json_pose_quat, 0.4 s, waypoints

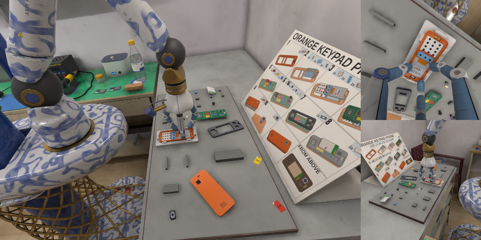R 424 -60 47, 0 0 -100, 17 99 0, 42, tips 0 -29 146, 25 14 146, -25 14 147. Base. Camera 373 -513 453, 8 77 -63, 97 -21 -12
{"arm": {"position": [0.424, -0.060, 0.047], "rotation": [0.001, -0.086, -0.996, -0.001], "gripper": 0.042, "thumb": [0.000, -0.029, 0.146], "index": [0.025, 0.014, 0.146], "middle": [-0.025, 0.014, 0.147]}, "base": [0.000, 0.000, 0.000]}

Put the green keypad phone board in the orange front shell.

{"arm": {"position": [0.424, -0.060, 0.053], "thumb": [0.000, -0.028, 0.146]}}
